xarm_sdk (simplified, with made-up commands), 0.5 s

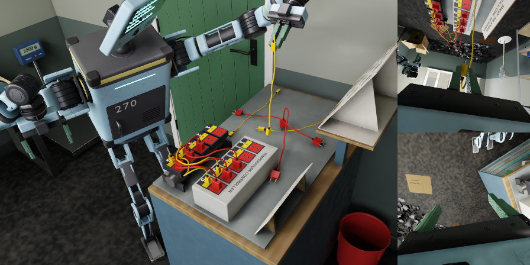R 321 -367 310, 0 0 -100, 0 100 0, 110. L 540 354 491, 26 -73 -64, 94 33 0, 14. Base. Camera 1303 -342 936, -71 36 -60, 52 85 -11
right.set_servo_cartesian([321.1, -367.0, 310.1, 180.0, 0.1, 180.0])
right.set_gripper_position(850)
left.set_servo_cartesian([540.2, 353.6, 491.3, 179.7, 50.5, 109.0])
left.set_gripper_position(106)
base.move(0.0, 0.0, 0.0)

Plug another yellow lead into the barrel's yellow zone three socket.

left.set_servo_cartesian([540.2, 353.6, 491.4, 179.7, 50.5, 109.0])
left.set_gripper_position(0)
base.move(0.1, -0.1, 0.0)
